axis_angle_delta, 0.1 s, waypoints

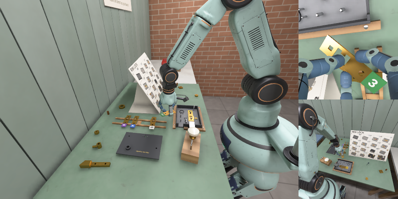R 365 -38 79, 1 -20 -98, 64 75 -15, 23, tips 0 -15 144, 21 8 146, -20 7 145. Base. Camera 317 599 524, 21 -85 -49, -98 -21 -6

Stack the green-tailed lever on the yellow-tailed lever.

position: -1.0 -0.5 0.1; rotation: 0.25 -0.16 -0.96 11.0; gripper: 0.8; thumb: 0.0 -0.1 0.0; index: -0.9 -0.1 -0.3; middle: 0.9 -0.1 -0.3
base: 0.0 0.0 0.0
